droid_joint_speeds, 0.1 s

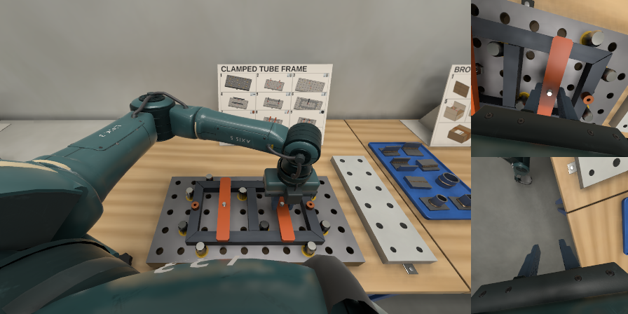R joints 82 94 -81 111 -89 90 -91, 339 -468 993, 0 1 -100, 95 31 0, 38. L joints 78 22 -88 108 -102 91 110, 382 27 925, 1 0 -100, 41 -91 0, 30. Torso joints 420. Base. Head 24 45. Camera 103 34 1351, 64 29 -71, 41 -91 0

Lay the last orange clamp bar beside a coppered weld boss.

[0.00, 0.00, 0.00, 0.00, 0.00, 0.00, 0.00, 0.66, -0.05, 0.01, 0.00, -0.06, 0.03, -0.04, -0.07, 0.51, -0.001, 0.000, 0.000, 0.00, 0.00, 0.00]
